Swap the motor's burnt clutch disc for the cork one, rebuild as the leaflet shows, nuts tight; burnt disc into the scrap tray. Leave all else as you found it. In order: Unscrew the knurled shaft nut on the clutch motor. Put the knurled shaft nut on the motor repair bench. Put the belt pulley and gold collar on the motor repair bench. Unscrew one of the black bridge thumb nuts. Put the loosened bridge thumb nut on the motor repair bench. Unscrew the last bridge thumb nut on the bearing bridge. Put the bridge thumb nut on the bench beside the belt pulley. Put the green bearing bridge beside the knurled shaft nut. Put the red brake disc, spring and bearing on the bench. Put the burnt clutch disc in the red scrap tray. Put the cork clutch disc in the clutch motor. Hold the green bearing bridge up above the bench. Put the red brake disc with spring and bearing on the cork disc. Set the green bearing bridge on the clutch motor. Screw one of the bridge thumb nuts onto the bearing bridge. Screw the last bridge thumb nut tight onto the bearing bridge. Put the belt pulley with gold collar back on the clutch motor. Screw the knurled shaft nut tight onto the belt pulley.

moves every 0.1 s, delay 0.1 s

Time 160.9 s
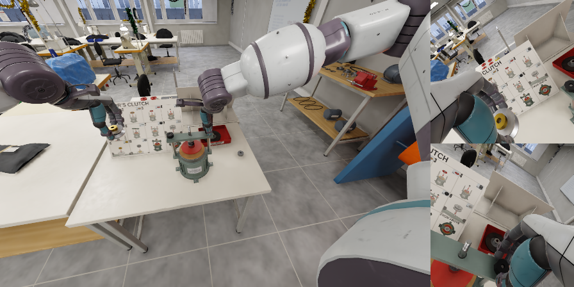C542 R494596377499600500495500600022t515536652i535577654m509579655e605502344 L412579355500600500517500401049t521477653i534408654m509408654e351532232

R501479500t503494500i499507500m500507500 L502499500
R503475500t504491501i499512500m500509500 L511498503
R506480502500499500500t504490501i499513500m500510500 L522497507
R515494506500497500500t503490500i500512500m500510500 L534496512
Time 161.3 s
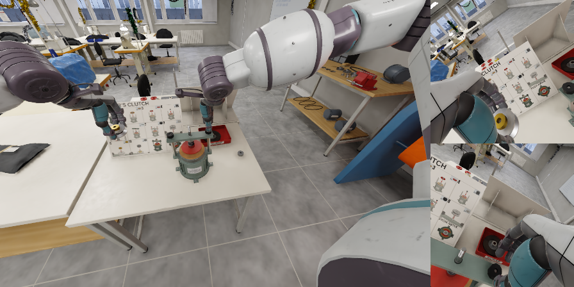C542 R495587378499600501495499600041t519527653i534588654m509589655e608499342 L416579356500600501517500401049t521477653i534408654m509408654e352532236

R526509511500496500500t502491500i500509500m500509500 L543495515e516493534
R534522514499495500500 L549495517e520492539
R538529516500494500500 L551495517e522491539
R538534515500493500500 L550497516e524493539
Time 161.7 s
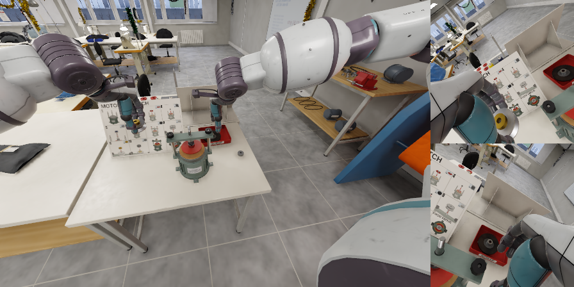C542 R508594383500600500488500599058t521519653i534597654m509597655e621507336 L435577362500600500517500401049t521477653i534408654m509408654e360529251

R536535514500493500500 L549497516e526496539
R535537513500493500500 L549501515e527499538
R534537514501494501500 L548501515e529496536
R533540513500494501500 L544505512e527497531
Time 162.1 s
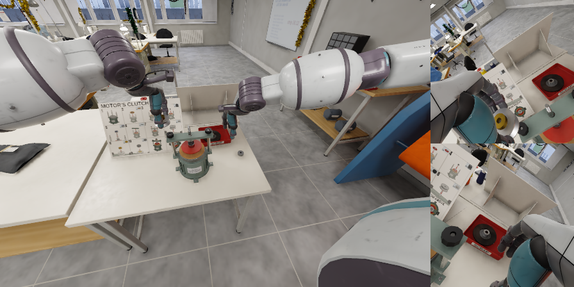C542 R521607388500600500478500598058t521519653i534597654m509598655e632516331 L454576368500600500517500401049t521477653i534408654m509408654e369527264

R532541512500493500500 L536509509
R530544511500493500500 L526513506
R525543511501494500500 L518511504
R519542508501494500500 L509507501
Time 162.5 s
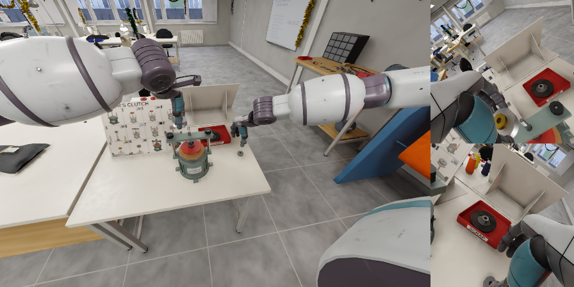C542 R535628394500600499468501595058t521519653i534597654m509598655e640527325 L469581372500600500517500401049t521477653i534408654m509408654e379529276

R513540505501495500500 L502502500
R507534502500497500500e497511505
R502525500e495508506
R500513499
